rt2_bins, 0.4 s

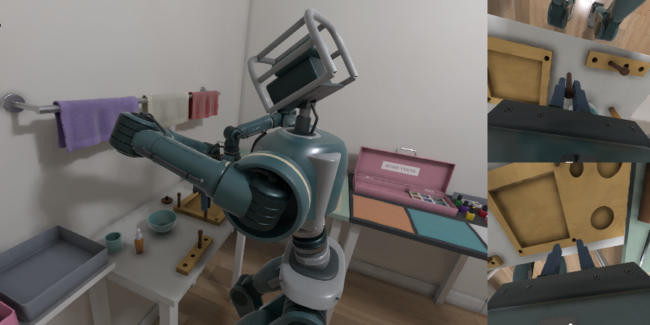R 341 -271 124, -1 0 -100, 1 -100 0, 30. L 320 -37 111, 0 -1 -100, 0 100 -1, 15. Base. Camera -52 633 586, 32 -88 -36, -92 -38 10

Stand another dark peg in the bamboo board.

0 128 128 128 128 128 128 186 120 89 117 128 128 128 233 128 128 128
